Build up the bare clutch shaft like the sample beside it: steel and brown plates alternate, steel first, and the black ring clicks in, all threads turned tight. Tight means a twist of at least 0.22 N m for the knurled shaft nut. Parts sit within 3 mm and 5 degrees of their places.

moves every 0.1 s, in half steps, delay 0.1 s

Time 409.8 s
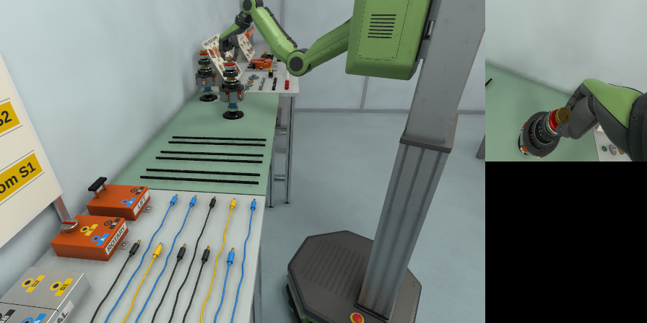C531 R482562568500600500411500545019t515523624i514569625m506545563r490543556e551562530

Rt491497500i508502500m500500503
Rt484502500i515497500r500500502
Rt482508500i518493500m500500502
Rt487510500i512491500r500500502
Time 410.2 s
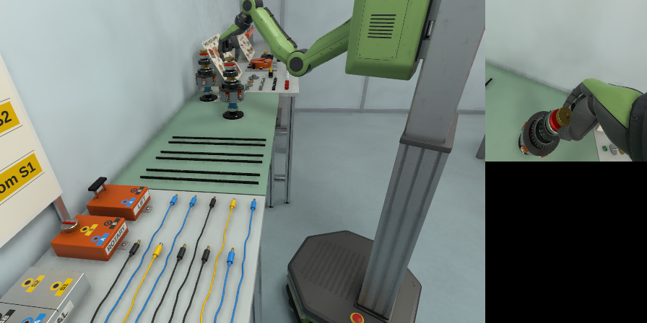C531 R482563568500600500411500545025t510519624i519573625m506545566r490542559e551562530

Rt496511500i504491499m500500502
Rt505511500i496490499
Rt509511500i494489498
Rt509507500i494492498
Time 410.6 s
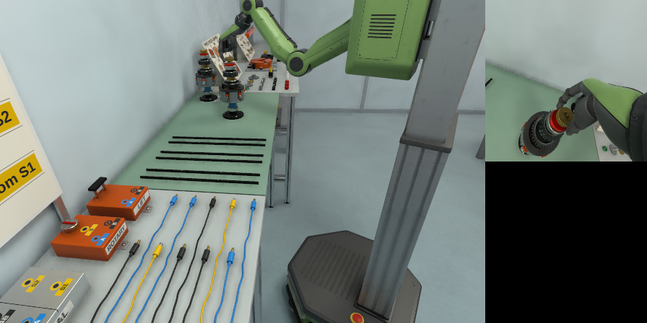C531 R482563568500600500411500545010t495529624i534563625m506544568r490542561e551562530

Rt509505500i494493498r500500501
Rt510505500i493494498m500500501
Rt511505499i492495497
Rt513505499i492495497
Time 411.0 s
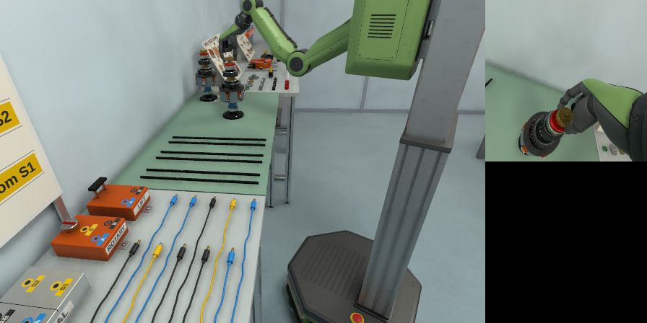C531 R482563568499600500411500545010t499529625i530563626m506544569r490542561e551562529

Rt513506498i491494497
Rt514507498i492493498
Rt513509498i493492498
Ri495491498
